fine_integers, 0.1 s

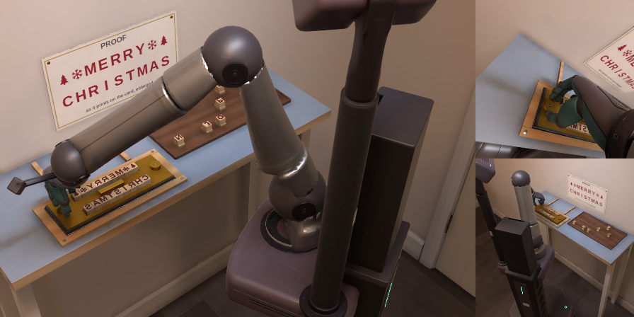R 517 174 42, 0 0 -100, 83 -56 0, 28, tips 15 26 124, 23 68 126, 6 68 125, -10 40 66, -22 39 59. Base. Camera -205 874 1013, 31 -68 -66, -90 -43 2
51731,17437,4182,-27730,-14666,-22,2756,1513,2556,12400,2338,6777,12567,621,6845,12529,-959,4041,6556,-2156,3895,5949,0,0,0

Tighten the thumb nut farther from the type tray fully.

51736,17476,3365,-27732,-14668,-27,1451,1513,3356,12400,2338,5877,12567,621,5945,12530,-961,4042,6564,-2137,3909,5926,1,13,1
